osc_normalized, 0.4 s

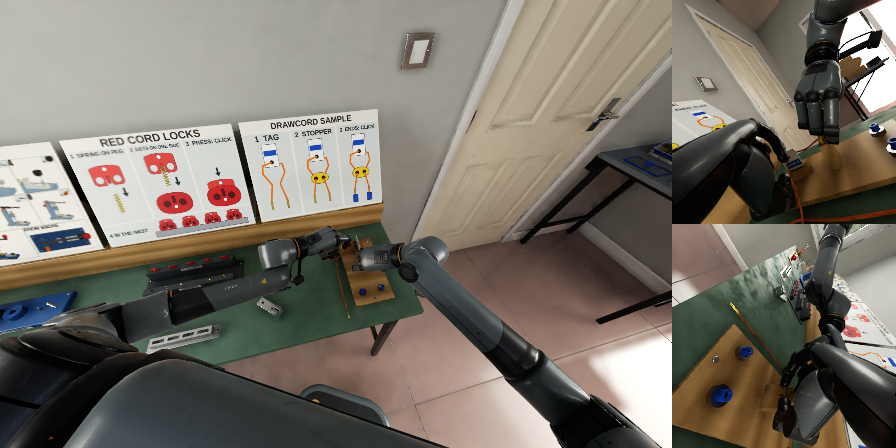R 502 19 851, 45 17 -88, -26 96 5, 3, tips 17 32 108, 25 60 108, 6 44 75, -13 40 67. L 530 109 861, 38 -45 -81, -61 54 -59, 5, tips 18 -31 108, 25 -61 109, 6 -43 75, -13 -40 67. Base. Head 15 49. Camera 126 20 1454, 64 17 -75, 26 -97 0

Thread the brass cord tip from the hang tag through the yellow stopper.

[0.007, 0.001, -0.008, 0.000, 0.000, 0.000, 0.97, 0.000, 0.016, 0.000, 0.000, -0.008, 0.006, 0.000, 0.000, 0.000, 0.000, 0.000, 0.000, 0.000, 0.000, 0.000, 0.000, 0.000, 0.000, 0.90, 0.000, 0.000, 0.000, 0.000, 0.000, 0.000, 0.000, 0.000, 0.000, 0.000, 0.000, 0.000, 0.000, 0.000, 0.000, 0.000, 0.000]
